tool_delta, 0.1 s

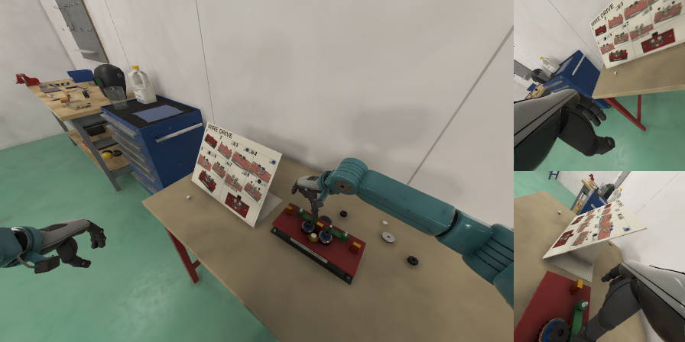R 161 468 430, 2 100 3, -46 -2 89, 72, tips 15 -12 123, 15 106 124, 6 43 75. L -408 434 234, -1 100 0, 11 0 -99, 33, tips 16 -23 125, 24 -70 126, 7 -70 126. Base. Camera 599, 0 61 79, 100 0 0

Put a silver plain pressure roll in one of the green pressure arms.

R495496500500500500492t500505501i500489502m500500500 L500500500500500500499t500500500i500501500m500500500 B500500500
